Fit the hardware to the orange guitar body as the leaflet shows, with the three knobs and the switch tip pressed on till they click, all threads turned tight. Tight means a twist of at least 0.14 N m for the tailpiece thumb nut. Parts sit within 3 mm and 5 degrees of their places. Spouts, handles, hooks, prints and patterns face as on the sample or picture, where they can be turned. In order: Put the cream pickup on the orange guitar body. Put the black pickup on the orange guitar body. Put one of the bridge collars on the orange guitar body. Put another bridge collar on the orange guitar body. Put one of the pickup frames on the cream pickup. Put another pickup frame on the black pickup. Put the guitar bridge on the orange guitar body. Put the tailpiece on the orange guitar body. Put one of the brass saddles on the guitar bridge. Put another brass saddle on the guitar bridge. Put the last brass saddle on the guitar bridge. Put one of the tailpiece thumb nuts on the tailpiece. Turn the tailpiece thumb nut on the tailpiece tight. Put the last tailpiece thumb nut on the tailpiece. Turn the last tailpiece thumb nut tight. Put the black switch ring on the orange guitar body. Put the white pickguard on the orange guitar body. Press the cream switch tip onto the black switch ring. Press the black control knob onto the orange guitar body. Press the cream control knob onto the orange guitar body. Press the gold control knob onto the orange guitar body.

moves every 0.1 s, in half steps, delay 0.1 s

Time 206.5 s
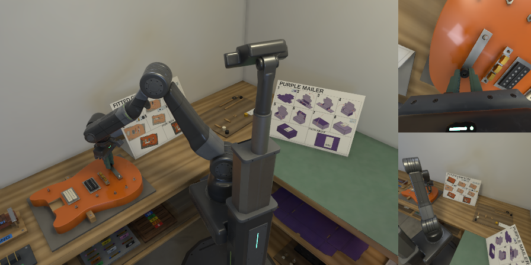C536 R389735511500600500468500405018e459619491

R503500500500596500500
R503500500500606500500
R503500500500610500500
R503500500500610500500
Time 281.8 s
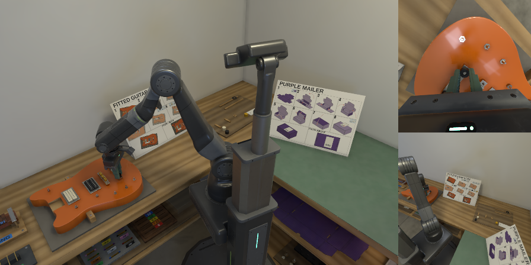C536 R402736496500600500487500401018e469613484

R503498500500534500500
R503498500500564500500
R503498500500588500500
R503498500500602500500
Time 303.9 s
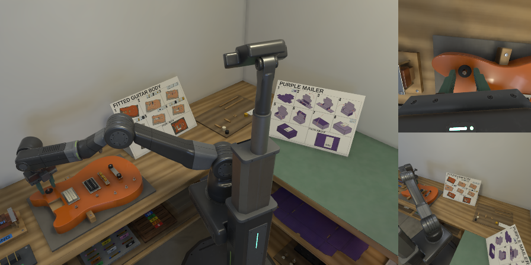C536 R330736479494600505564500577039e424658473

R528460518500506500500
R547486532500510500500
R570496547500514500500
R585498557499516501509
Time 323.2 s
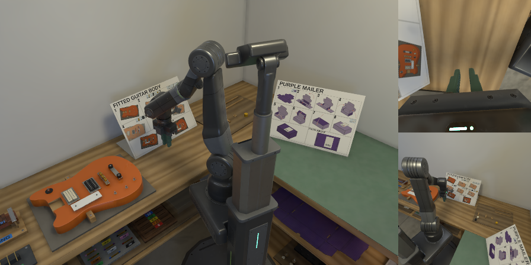C536 R455727539500600499579500439019e504603496

R575500578501494499500
R576498579501494499500
R578498578501494499500
R578500578501494499500
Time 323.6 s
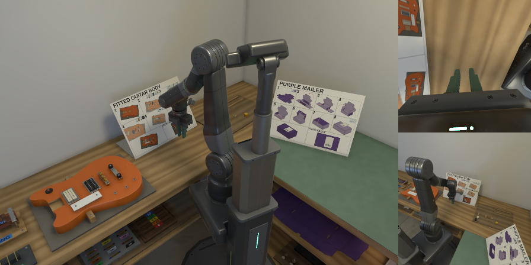C536 R472727556500600499582500443019e506603500

R578500578501494499500
R578500578501494499500
R579498576501494499500
R581498575501494499500
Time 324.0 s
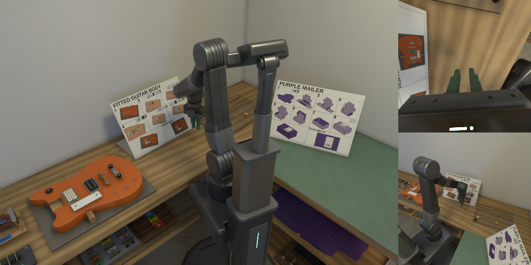C536 R489727572500600500585500447019e507604508

R581500575501494499500
R581500575501494499500
R581500575500494500500
R581498572500494500500
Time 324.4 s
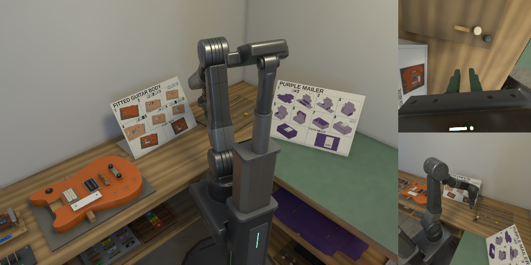C536 R507727589500600500587500451019e510607519

R582498571501492499500
R584498570501492499500
R585500568501494499500
R585500565501494499500
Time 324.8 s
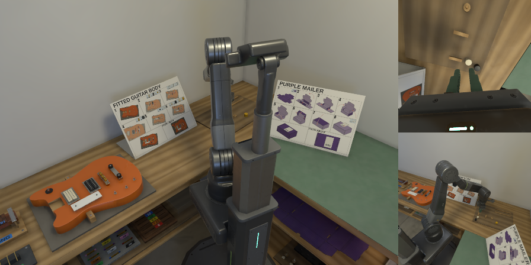C536 R525726604499600500590500456019e515611532

R585500565501494499500
R585498562501494499500
R588498560501494499500
R588498560501494499500
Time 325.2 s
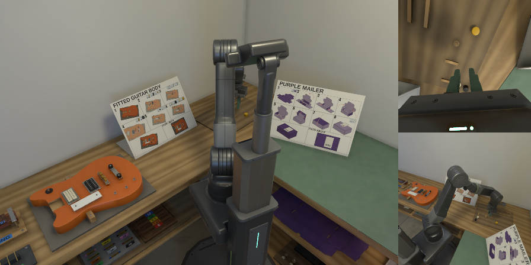C536 R544727619500600500592500460019e522617544

R589500558500494500500
R589498555500494500500
R591498554501494499500
R590498553501494499500
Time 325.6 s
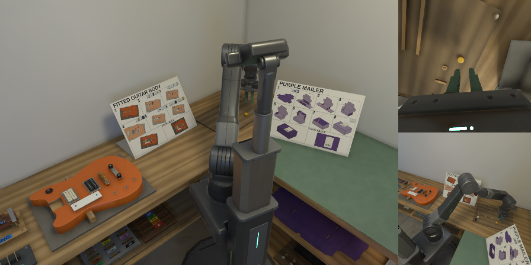C536 R564727632499600499593500464019e532627556

R591508551501494499500
R592522550501494499500
R581540541
R563554531501496499500
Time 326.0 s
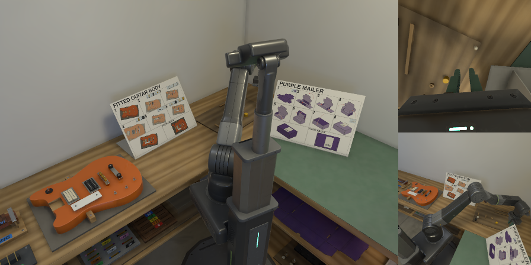C536 R585729644500600500595500469019e543640567

R539548518
R515530507
R501512499
R499502496500500500500
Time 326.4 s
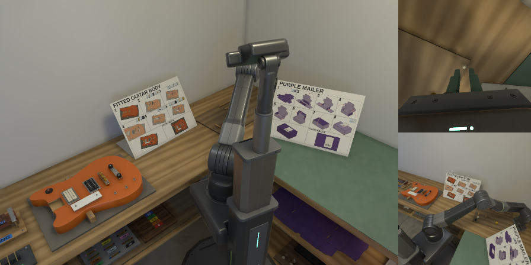C536 R594739649500600500596500471019e549651573

hold
hold
hold
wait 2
R496496496
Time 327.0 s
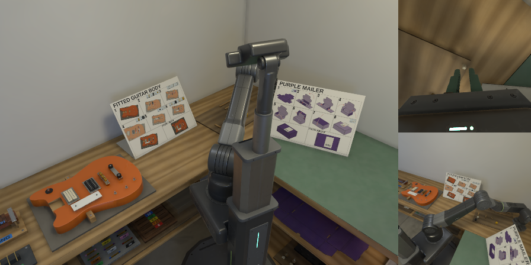C536 R594740649500600500596500471019e549651573

R494496494
hold
hold
R500498497
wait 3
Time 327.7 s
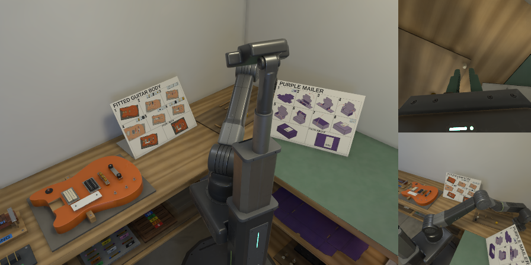C536 R594740648500600500596500471019e549650573

hold
R500502497
R500508497
R499520499
R499530499
R499536499
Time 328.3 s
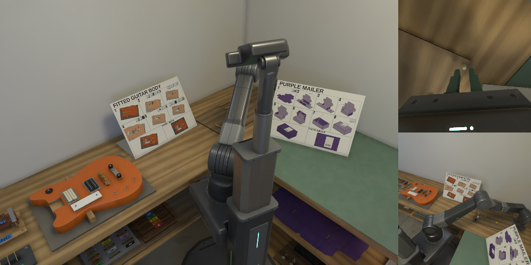C536 R594742648500600500596500471019e549651574

R500534497
R500524497
R500512497
R500504497
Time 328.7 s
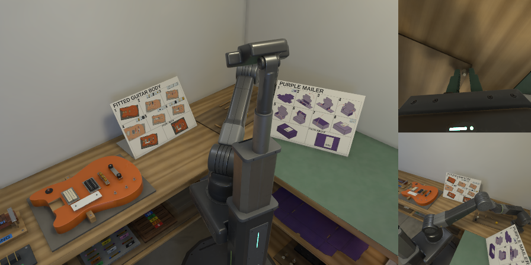C536 R594749649500600500596500471019e550654575

hold
hold
hold
R497496497500500500481
hold
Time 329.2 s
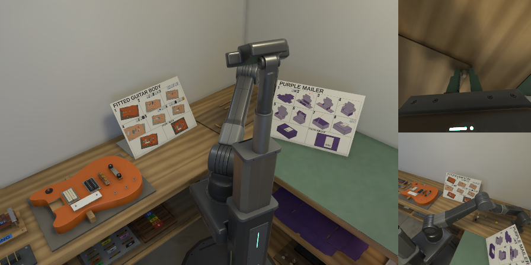C536 R594750648500600500596500471019e550655575

R499498499
hold
hold
hold
R500492497
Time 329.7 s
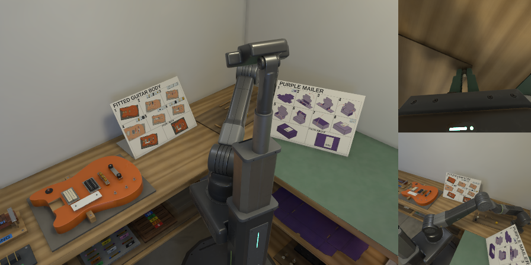C536 R594750649500600500596500471010e550655575

R500480497
R497454497
R496426496
R482410493500498500500
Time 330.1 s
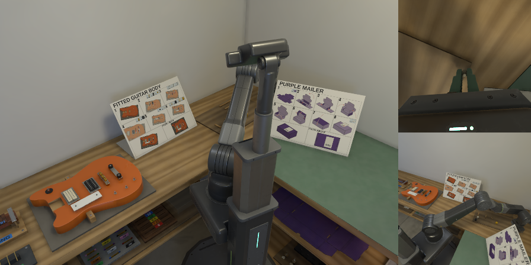C536 R594743648500600500596500471010e550653574

R458410482500496500500
R431432472500494500500
R410464461500492500500
R400488457500490500500
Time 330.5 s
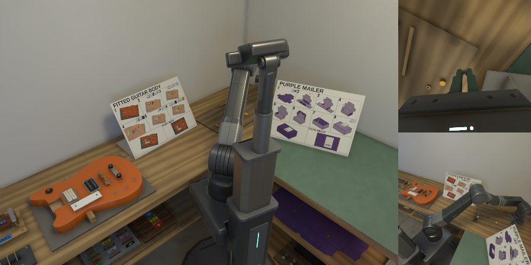C536 R583727644500600500597500474010e543641567

R398496454500490500500
R396498453500490500500
R398498451499490501500
R399496450499490501500
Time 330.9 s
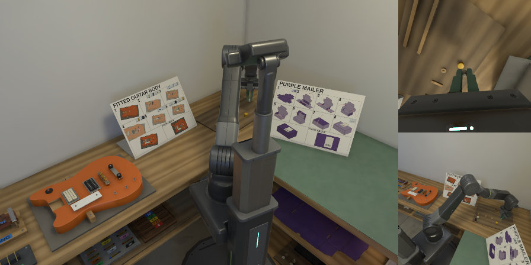C536 R560727635501600500598499482010e531628558

R401498449500490500500
R401498446500490500500
R401498446501490501500
R402498444500490503500
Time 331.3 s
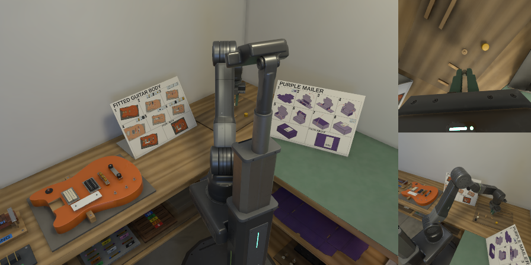C536 R538727624501600500599499489010e521620548

R404498443499490501500
R404498443500490500500
R405498442500490500500
R405498442499490501500
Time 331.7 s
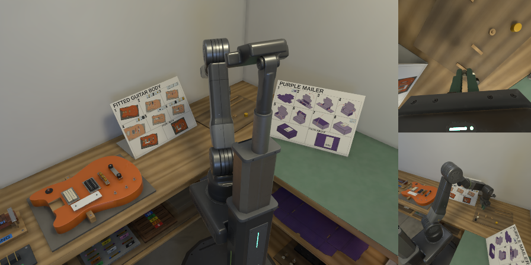C536 R517727612501600500600499497010e512614538

R405498439499490501500
R405498439500490500500
R408498439500490500500
R409498437500490503500
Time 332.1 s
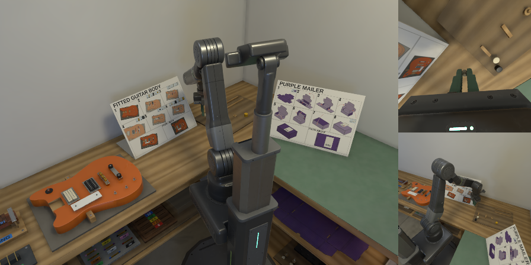C536 R496727599501600500600499505010e505610528

R408498436500490503500
R408500436499488501500
R409500435500488500500
R411498436500490500500
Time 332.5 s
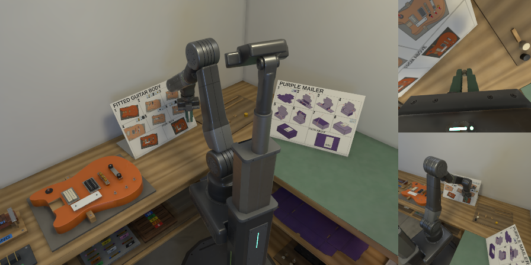C536 R476727585501600500599499513010e499608519

R411498436499490501500
R411500436499490501500
R411500433500490503500
R411498433500490503500
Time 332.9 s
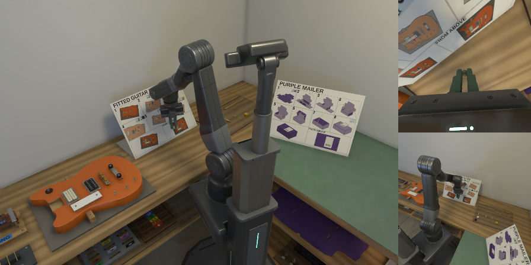C536 R456727571501600500598499520010e494607513

R411498433499490501500
R411498433499490501500
R411500433499490501500
R412500435499490501500
